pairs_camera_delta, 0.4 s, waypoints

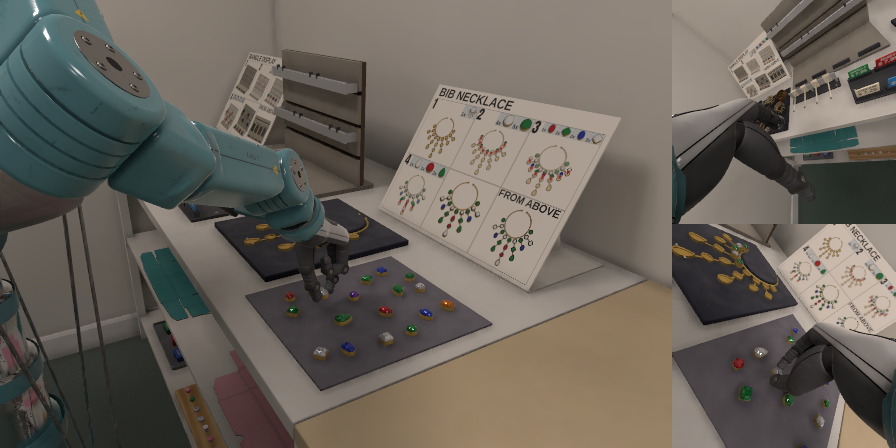R -19 96 766, 0 92 39, 65 -30 70, 4, tips 15 34 124, 16 60 125, 7 44 67. L -602 -273 1109, 0 92 39, -51 33 -80, 96, tips 15 12 123, 21 -106 124, 4 -106 125. Base. Camera 418, 0 -92 -39

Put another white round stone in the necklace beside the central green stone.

R: position x=-16 y=-84 z=+136 grip=-4 thumb thumb_x=+1 thumb_y=+5 thumb_z=-1 index index_x=+1 index_y=-4 index_z=-1 middle middle_x=+0 middle_y=+0 middle_z=+0 | L: position x=+0 y=+0 z=+0 | base forward=+0 left=+0 turn_left=+0.0
